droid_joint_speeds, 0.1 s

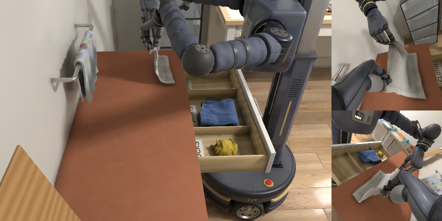R joints 79 36 -54 84 112 -102 -59, 508 -151 945, 0 0 -100, -39 92 0, 0, tips 13 46 123, 22 47 124, 1 53 128, -13 47 122, -27 49 109. L joints 99 38 -84 112 86 -64 26, 488 29 935, 0 0 -100, -62 78 0, 0, tips 13 -49 122, 22 -48 125, 2 -52 126, -13 -47 122, -28 -49 110. Torso joints 539. Base. Camera 406 1213 1550, 2 -77 -63, -100 -3 0

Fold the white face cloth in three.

[-0.06, -0.10, -0.05, -0.24, -0.14, 0.03, -0.22, 1.00, 0.000, 0.000, 0.000, 0.000, 0.000, 0.000, 0.000, 0.000, 0.000, 0.000, 0.000, 0.000, 0.000, 0.000, 0.000, -0.15, -0.01, -0.06, -0.13, -0.13, 0.15, -0.21, 1.00, 0.000, 0.000, 0.000, 0.000, 0.000, 0.000, 0.000, 0.000, 0.000, 0.000, 0.000, 0.000, 0.000, 0.000, 0.000, 0.001, 0.000, 0.000, 0.00]
